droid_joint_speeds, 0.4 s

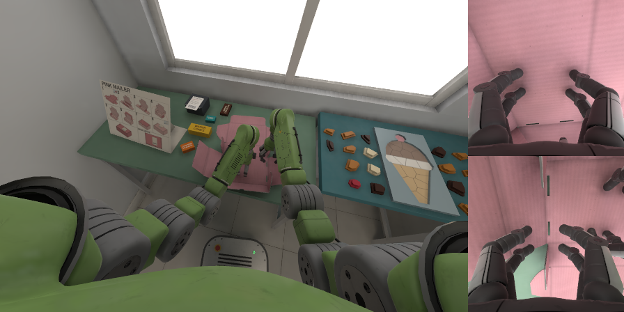R joints -8 6 52 42 131 133 50, 542 -129 862, -7 -1 -100, 1 100 -1, 43, tips 18 -29 146, 18 29 147, -18 29 147, -18 -29 146. L joints -25 22 2 80 131 133 -34, 506 -3 817, 0 -1 -100, 99 -17 0, 73, tips 19 45 147, 18 -45 146, -18 -44 147, -18 43 146. Torso joints 730. Base. Head 6 58. Camera 97 7 1562, 53 6 -85, 11 -99 0

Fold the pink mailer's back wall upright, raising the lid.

[0.05, 0.79, -0.65, -0.33, 0.27, -0.44, 0.22, 0.66, 0.000, 0.000, 0.000, 0.000, 0.000, 0.000, 0.000, 0.000, 0.000, 0.000, 0.000, 0.000, 0.00, 0.00, 0.00, 0.00, 0.00, 0.00, 0.00, 0.54, 0.000, 0.000, 0.000, 0.000, 0.000, 0.000, 0.000, 0.000, 0.000, 0.000, 0.003, 0.000, 0.000, 0.000, 0.000, 0.000, 0.00, 0.00]
